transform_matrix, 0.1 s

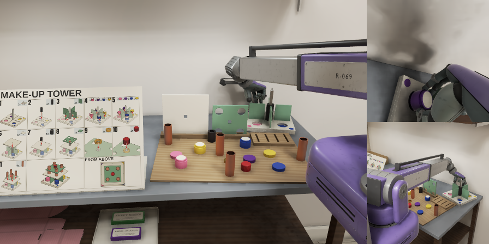R 853 28 52, -24 -24 -94, 70 -72 0, 33, tips 14 21 122, 24 69 123, 6 69 123, -8 28 65, -17 31 57. Base. Camera -376 524 538, 91 -13 -39, -14 -99 -1
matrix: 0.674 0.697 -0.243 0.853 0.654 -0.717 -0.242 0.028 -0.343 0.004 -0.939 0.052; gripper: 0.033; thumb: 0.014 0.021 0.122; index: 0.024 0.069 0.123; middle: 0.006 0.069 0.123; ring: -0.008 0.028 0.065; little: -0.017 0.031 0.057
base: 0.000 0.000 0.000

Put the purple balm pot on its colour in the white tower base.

matrix: 0.684 0.691 -0.234 0.854 0.653 -0.723 -0.227 0.028 -0.326 0.002 -0.945 0.052; gripper: 0.018; thumb: 0.016 0.040 0.117; index: 0.023 0.060 0.121; middle: 0.006 0.061 0.120; ring: -0.008 0.028 0.064; little: -0.016 0.031 0.058
